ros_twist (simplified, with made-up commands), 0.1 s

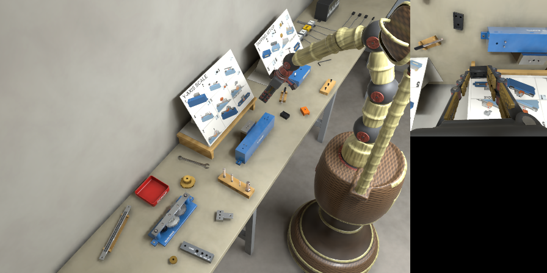R 548 -78 171, 41 -3 -91, 3 100 -2, 44. Base. Camera 28 1258 1472, 38 -54 -75, -86 -51 -7

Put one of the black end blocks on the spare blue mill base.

twist: {linear: {x: -0.115, y: 0.179, z: -0.046}, angular: {x: 0.04, y: -0.08, z: -0.11}}
gripper: {position: 0.033}
cmd_vel: {linear: {x: 0.000, y: 0.000}, angular: {z: 0.00}}
